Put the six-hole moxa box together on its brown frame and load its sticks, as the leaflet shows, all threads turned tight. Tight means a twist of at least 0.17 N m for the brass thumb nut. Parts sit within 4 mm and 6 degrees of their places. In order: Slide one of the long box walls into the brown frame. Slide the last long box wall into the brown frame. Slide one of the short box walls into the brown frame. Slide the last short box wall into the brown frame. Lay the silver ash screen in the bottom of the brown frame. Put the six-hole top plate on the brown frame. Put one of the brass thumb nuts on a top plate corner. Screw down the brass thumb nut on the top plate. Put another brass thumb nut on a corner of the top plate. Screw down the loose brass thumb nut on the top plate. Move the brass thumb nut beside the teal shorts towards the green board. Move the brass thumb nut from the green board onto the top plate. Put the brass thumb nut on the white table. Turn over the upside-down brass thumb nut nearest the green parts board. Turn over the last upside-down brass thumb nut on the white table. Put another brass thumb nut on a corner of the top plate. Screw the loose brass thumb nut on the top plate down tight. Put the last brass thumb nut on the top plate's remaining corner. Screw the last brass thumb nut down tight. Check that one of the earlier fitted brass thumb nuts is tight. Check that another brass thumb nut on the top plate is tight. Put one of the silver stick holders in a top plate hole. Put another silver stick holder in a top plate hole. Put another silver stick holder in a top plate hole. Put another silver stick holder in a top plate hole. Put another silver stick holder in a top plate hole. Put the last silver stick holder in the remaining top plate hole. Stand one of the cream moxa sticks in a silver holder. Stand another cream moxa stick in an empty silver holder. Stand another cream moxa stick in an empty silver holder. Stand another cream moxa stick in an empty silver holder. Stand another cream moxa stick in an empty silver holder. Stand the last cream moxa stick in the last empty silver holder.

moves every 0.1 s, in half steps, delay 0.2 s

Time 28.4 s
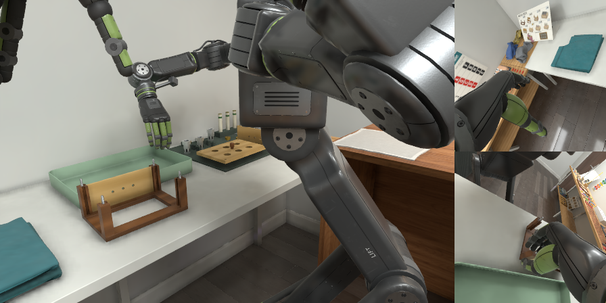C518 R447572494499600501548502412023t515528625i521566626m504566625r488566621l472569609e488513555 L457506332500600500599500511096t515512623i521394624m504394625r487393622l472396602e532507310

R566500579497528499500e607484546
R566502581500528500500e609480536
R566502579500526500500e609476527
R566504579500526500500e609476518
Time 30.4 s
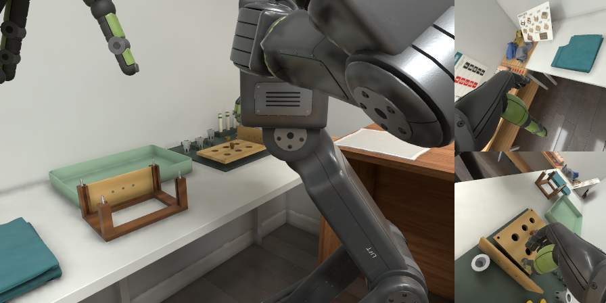C518 R518579583499600501447500415023t515528625i521566626m504566625r488566621l472569609e575494562 L457505333500600500599500511096t515512623i521394624m504394625r487393622l472396602e532507310

hold
R497498499
hold
hold
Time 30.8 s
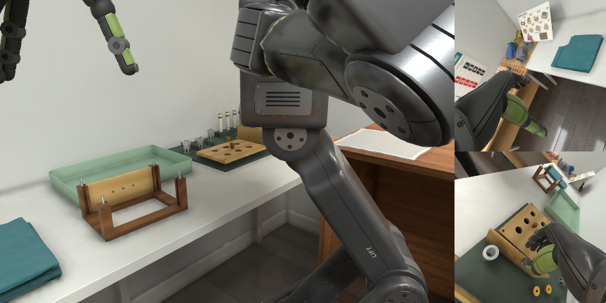C518 R522581587499600500443500418023t515528625i521566626m504566625r488566621l472569609e575495562 L457505333500600500599500511096t515512623i521394624m504394625r487393622l472396602e532507310

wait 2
R495500498
hold
R496498500
hold
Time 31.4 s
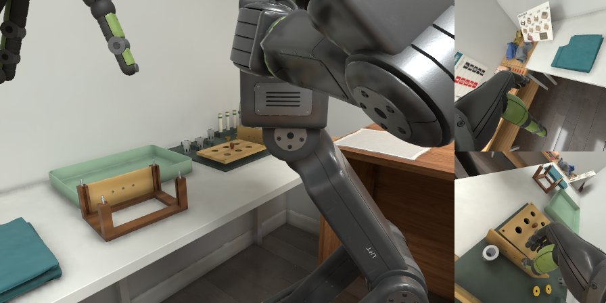C518 R522581587499600501443500418023t515528625i521566626m504566625r488566621l472569609e575495562 L457505333500600500599500511096t515512623i521394624m504394625r487393622l472396602e532507310

hold
R499510498
R500520496
R499526498
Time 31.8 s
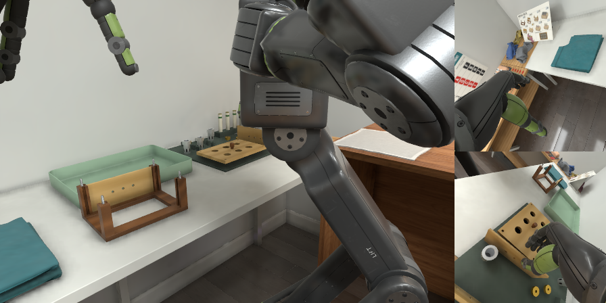C518 R521580587499600501443500418023t515528625i521566626m504566625r488566621l472569609e575495562 L457505333500600500599500511096t515512623i521394624m504394625r487393622l472396602e532507310

R499532498
R497534499
R498530501
R500518500
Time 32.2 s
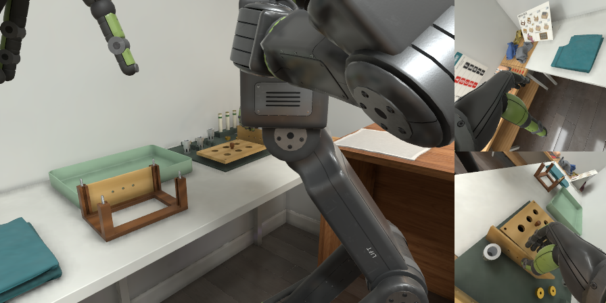C518 R522586586499600500443500418023t515528625i521566626m504566625r488566621l472569609e573496564 L457505333500600500599500511096t515512623i521394624m504394625r487393622l472396602e532507310

hold
hold
R497498499t500506500i500494500m500495500r500496500l500495500
hold
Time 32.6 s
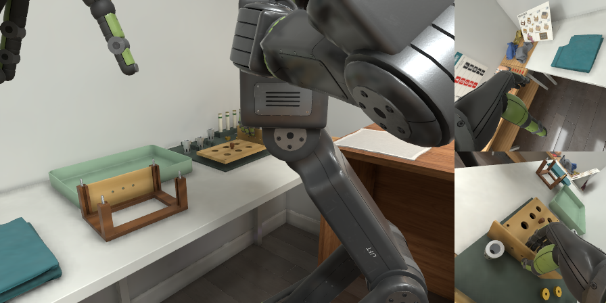C518 R522591587499600500443500418023t515528625i521566626m504566625r488566621l472569609e571498565 L457505333500600500599500511096t515512623i521394624m504394625r487393622l472396602e532507310

Rt500506500i500494500m500495500r500496500l500495500
Rt500506500i500494500m500495500r500496500l501494500
Rt500506500i500494500m500495500r500496500l501494500
Rt500506500i500493500m500495500r500496500l500494500
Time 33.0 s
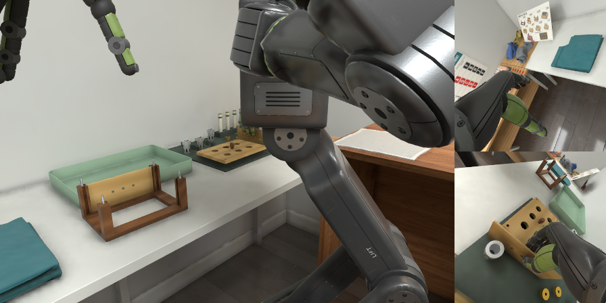C518 R521591587499600501443500418013t515533625i521560626m504561625r488563621l472564609e571498565 L457505333500600500599500511096t515512623i521394624m504394625r487393622l472396602e532507310

Rt500501499i500497499m500494499r500496500l500495500
Ri500498499m500495500r500496500l500495500
Rt500506499i500495499m499500500r500491500l500493500
Rt501512497i500494498m500500499r500492500
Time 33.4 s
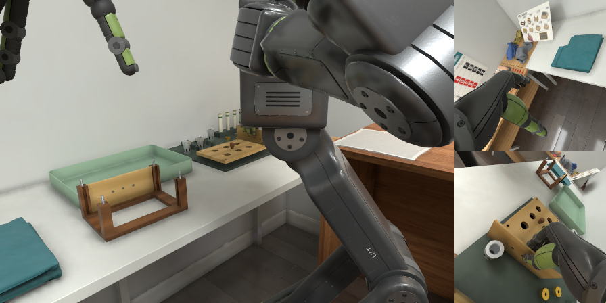C518 R521591587499600501443500418004t515537625i521556627m504555625r488558621l472557609e571498565 L457505333500600500599500511096t515512623i521394624m504394625r487393622l472396602e532507310

Rt501516496i499492498m500499498
Rt501517495i499491497m500498499r500498499
Rt501516495r500498499
Rt501515495i499490496m500498499r500497499
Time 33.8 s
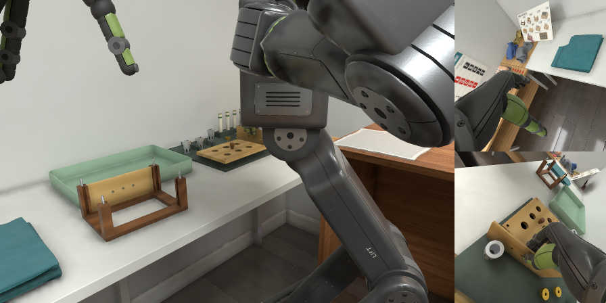C518 R521591587499600501443500418002t515538625i521555626m504554625r487551622l472550609e571498565 L457505333500600500599500511096t515512623i521394624m504394625r487393622l472396602e532507310

hold
hold
R497478499t501513495
R496456495t500512496i500491497m500499500r501496498
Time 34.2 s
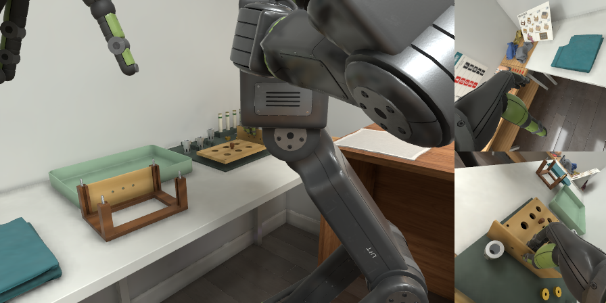C518 R521591587499600501443500418001t515538625i521555627m504554625r487551622l472550609e571498565 L457505333500600500599500511096t515512623i521394624m504394625r487393622l472396602e532507310

R485448474501494502500
R471448450500486500500t500511496i499492497r501497499
R459454431500480500500r501498499
R455464417500478500500e512494492
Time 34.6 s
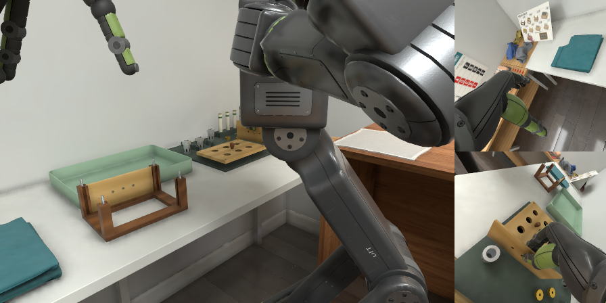C518 R520584584499600501444500417002t515538625i522555627m504554625r487550622l472550609e575495562 L457505333500600500599500511096t515512623i521394624m504394625r487393622l472396602e532507310

R452470412500476500500t500511497i500492498e502500499
R451474413500476500500e494504505
R450476411498476501500e483504511
R452480412497476499500i499492497
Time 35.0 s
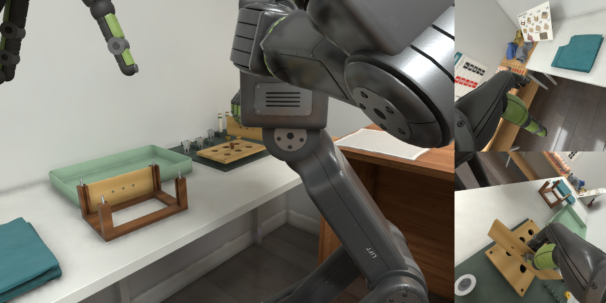C518 R511575567499600501459501409002t515538625i521556627m504554625r488550622l472550609e577493561 L457505333500600500599500511096t515512623i521394624m504394625r487393622l472396602e532507310

R451480410497474499500
R450480411500474500500
R451484410500474500500t499511497
R452484412498476501500
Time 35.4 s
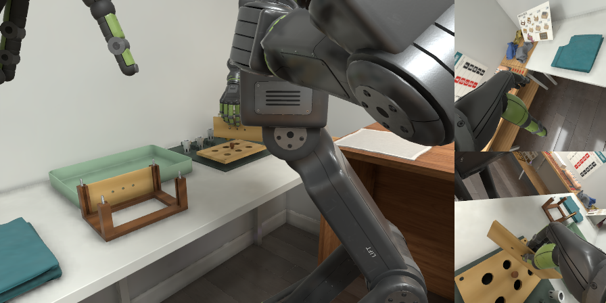C518 R501570547499600501477500403002t515537625i521555627m504554625r488550622l472550609e571495564 L457505333500600500599500511096t515512623i521394624m504394625r487393622l472396602e532507310

R450484411498476501500
R450486411498476501500
R451486410500474500500
R451486410500474500500
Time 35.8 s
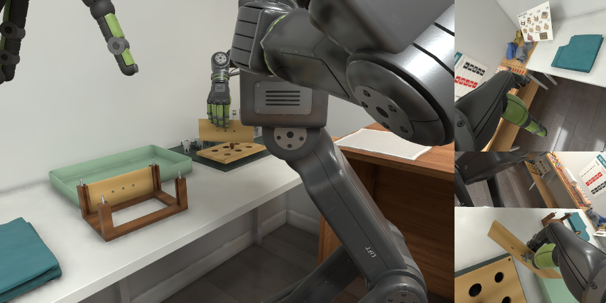C518 R491567527499600500496500400002t515538626i521555627m504554625r488550622l472550609e557499570 L457505333500600500599500511096t515512623i521394624m504394625r487393622l472396602e532507310

R450486411498474501500
R450488411498476501500e378526493
R451490410500476500500e373518482
R451490410500474500500
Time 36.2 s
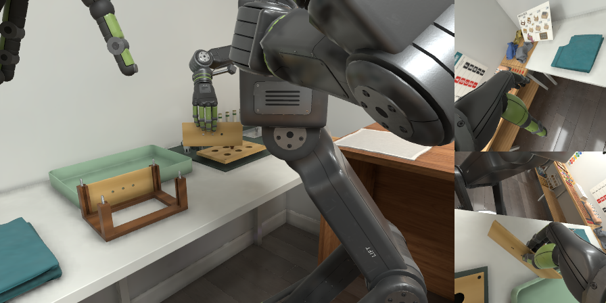C518 R480564506499600500516500401002t515538626i521555627m504554625r488550622l472550609e533507573 L457505332500600500599500511096t515512623i521394624m504394625r487393622l472396602e532507310

R452490412498474501500
R453490409498474501500
R454490411498476501500
R452492412498476501500e394504425
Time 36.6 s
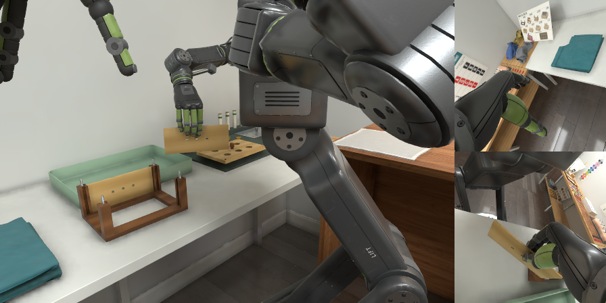C518 R470562486499600500535500406002t515538626i521555627m504554625r488550622l472550609e505511566 L457505332500600500599500511096t515512623i521394624m504394625r487393622l472396602e532507310

R452494412500474500500
R454494411501474502500
R455496413499476503500
R454496411498476501500e431500400
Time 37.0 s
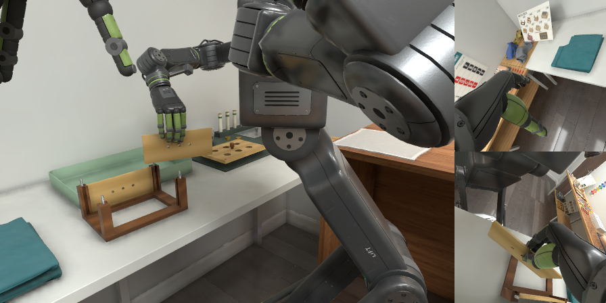C518 R459561466500600499553499415002t515537626i521555627m504554625r488550622l472550609e481513549 L457505332500600500599500511096t515512623i521394624m504394625r487393622l472396602e532507310

R454500411498474501500e438496392
R457504416499476503500
R466510434499480503500
R478514455501486502500
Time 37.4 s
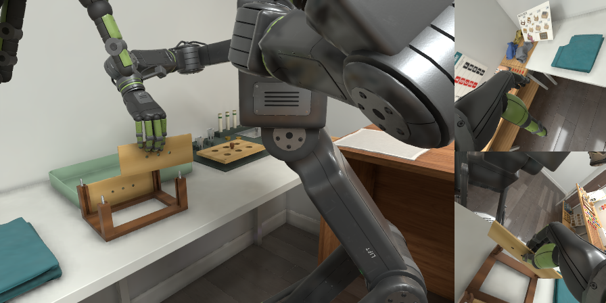C518 R449560445500600499568499427002t515537626i521555627m504554625r488550622l472550609e465513527 L457505332500600500599500511096t515512623i521394624m504394625r487393622l472396602e532507310

R489510478
hold
R502498504498500501500
hold
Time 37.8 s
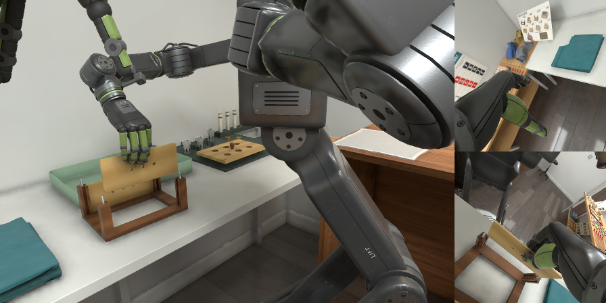C518 R443563434500600500576500435002t515537626i521555627m504554625r488550622l472550609e460515512 L457506332500600500599500511096t515512623i521394624m504394625r487393622l472396602e532507310

hold
hold
hold
R504498503
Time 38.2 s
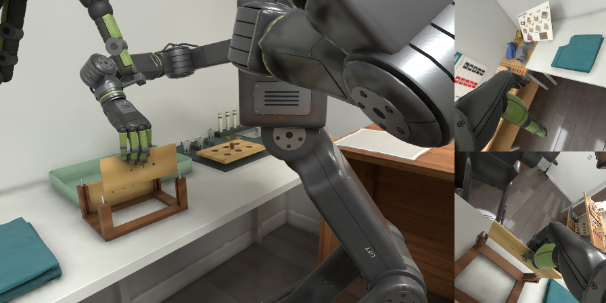C518 R443563434499600499576500435002t515537626i521555627m504554625r488550622l472550609e460515512 L457505332500600500599500511096t515512623i521394624m504394625r487393622l472396602e532507310

R506496504
hold
hold
Ri499493498m501500500
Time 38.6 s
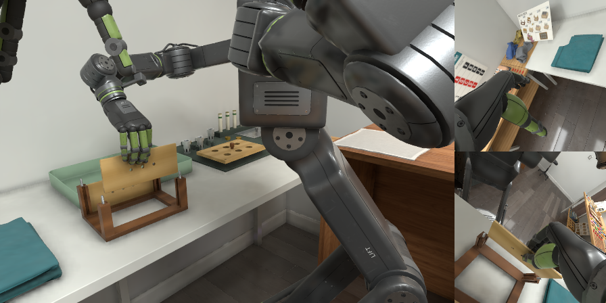C518 R443563435499600499576500435002t515537626i521555627m504554625r488550622l472550609e460515513 L457505332500600500599500511096t515512623i521394624m504394625r487393622l472396602e532507310

hold
R501502502
R502508504499500503500
R503512505498500505500
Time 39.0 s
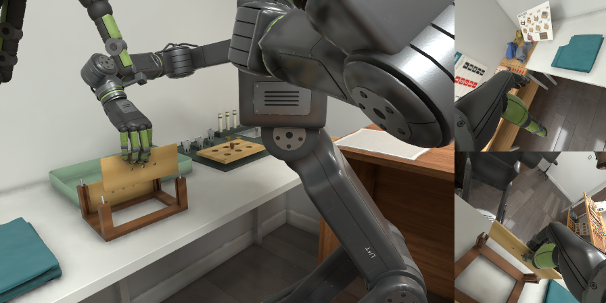C518 R443563435499600499576500435002t515538625i521556627m505554625r488550622l472550609e460515512 L457506332500600500599500511096t515512623i521394624m504394625r487393622l472396602e532507310

R503514505496500506500
R502510504498500505500
hold
hold
